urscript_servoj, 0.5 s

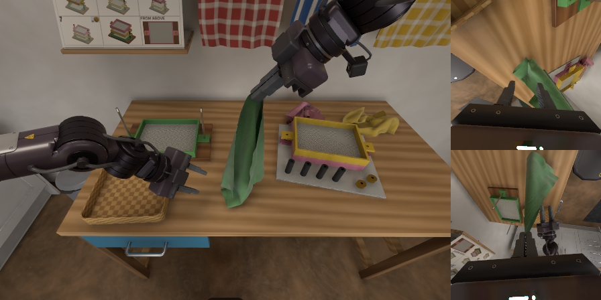R joints 122 50 -87 107 -68 31 70, 482 -65 385, 21 57 -79, -97 0 -26, 2. L joints 104 62 -111 127 -40 1 31, 440 75 140, 25 -58 -78, 76 -38 53, 44. Torso joints 685. Base. Head 0 47. Camera 135 0 596, 68 0 -73, 0 -100 0
servoj([2.1267, 0.8648, -1.5109, 1.8714, -1.1955, 0.5473, 1.2200]) # right
rq_move(251) # right
servoj([1.8071, 1.0846, -1.9363, 2.2224, -0.6973, 0.0256, 0.5381]) # left
rq_move(153) # left
set_torso([0.685])
set_base([0.000, 0.000, 0.0000])
set_head([-0.0007, 0.8198])

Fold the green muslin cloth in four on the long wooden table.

rq_move(255) # right
servoj([1.7949, 1.0008, -1.9671, 2.3366, -0.7021, -0.2771, 0.3634]) # left
rq_move(160) # left
